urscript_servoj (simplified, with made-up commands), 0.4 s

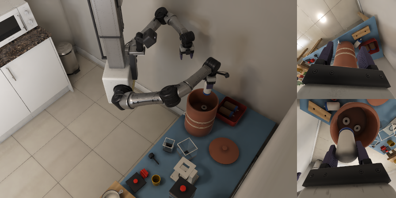R joints 119 19 -104 65 -64 98 -141, 610 -119 1155, 0 0 -100, 9 -100 0, 49. L joints 129 38 -108 104 -60 90 -17, 470 171 1129, 0 0 -100, 98 20 0, 64. Torso joints 241. Base. Camera 361 -1265 2432, -8 62 -78, 100 7 -5
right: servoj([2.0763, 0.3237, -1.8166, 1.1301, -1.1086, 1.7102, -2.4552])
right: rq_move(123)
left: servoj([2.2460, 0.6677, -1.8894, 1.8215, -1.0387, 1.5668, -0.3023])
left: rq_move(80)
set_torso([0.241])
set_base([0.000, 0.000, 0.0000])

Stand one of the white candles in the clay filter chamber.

right: servoj([2.0338, 0.3462, -1.8241, 1.1916, -1.1377, 1.6551, -2.4267])
right: rq_move(150)
set_base([0.000, 0.000, -0.0002])
